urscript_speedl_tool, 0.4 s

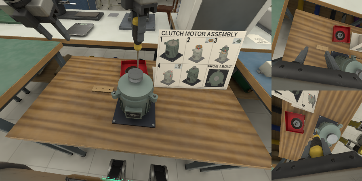R 7 162 367, 0 100 0, 46 0 -89, 29. L -272 172 384, 3 91 40, 100 0 -8, 56. Base. Head 6 51. Camera 489, 0 78 63, 100 0 0

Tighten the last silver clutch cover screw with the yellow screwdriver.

speedl(in_tool([-0.020, -0.011, -0.056, 0.00, 0.00, -1.51]), a=5) # right
rq_move(254) # right
speedl(in_tool([0.000, 0.000, 0.000, 0.00, 0.00, 0.00]), a=5) # left
rq_move(124) # left
set_base([0.000, 0.000, 0.000])
set_head([0.00, 0.00])
